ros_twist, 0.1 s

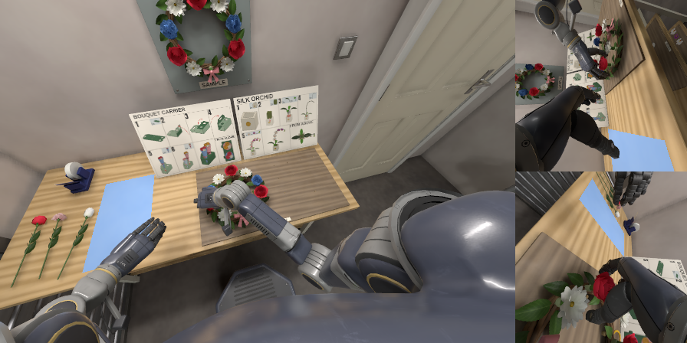R 428 77 65, 36 -9 -93, 25 97 0, 78, tips 15 0 124, 24 93 125, 6 93 125, -10 41 65, -21 39 60. L 324 291 135, 64 24 -73, -44 89 -9, 96, tips 15 12 123, 21 -106 124, 4 -106 125, -13 -107 122, -28 -104 102. Base. Head -15 55. Camera 101 -18 708, 55 -15 -82, -26 -97 0

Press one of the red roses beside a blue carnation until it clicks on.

right_twist: {linear: {x: -0.001, y: -0.001, z: 0.102}, angular: {x: 0.00, y: 0.00, z: 0.00}}
right_gripper: {position: 0.077}
right_thumb: {thumb_x: 0.000, thumb_y: 0.000, thumb_z: 0.000}
right_index: {index_x: 0.000, index_y: 0.000, index_z: 0.000}
right_middle: {middle_x: 0.000, middle_y: 0.000, middle_z: 0.000}
right_ring: {ring_x: 0.000, ring_y: 0.000, ring_z: 0.000}
right_little: {little_x: 0.000, little_y: 0.000, little_z: 0.000}
left_twist: {linear: {x: 0.000, y: 0.000, z: 0.000}, angular: {x: 0.00, y: 0.00, z: 0.00}}
left_gripper: {position: 0.096}
left_thumb: {thumb_x: 0.000, thumb_y: 0.000, thumb_z: 0.000}
left_index: {index_x: 0.000, index_y: 0.000, index_z: 0.000}
left_middle: {middle_x: 0.000, middle_y: 0.000, middle_z: 0.000}
left_ring: {ring_x: 0.000, ring_y: 0.000, ring_z: 0.000}
left_little: {little_x: 0.000, little_y: 0.000, little_z: 0.000}
cmd_vel: {linear: {x: 0.000, y: 0.000}, angular: {z: 0.00}}
head: {pan: 0.00, tilt: 0.00}
